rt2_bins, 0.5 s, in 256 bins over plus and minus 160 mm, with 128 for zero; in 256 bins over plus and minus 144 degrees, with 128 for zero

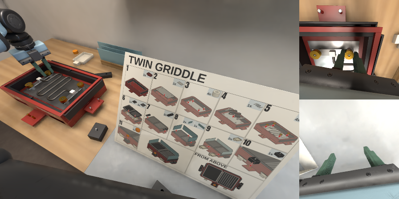R 282 -462 113, 1 0 -100, -26 -97 0, 80. L 571 567 77, 1 0 -100, 89 -45 1, 23. Base. Head 10 50. Camera 200 14 427, 63 11 -77, 17 -98 0

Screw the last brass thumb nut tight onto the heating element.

0 128 128 128 128 128 128 69 128 129 129 128 128 137 178 128 128 128 128 128
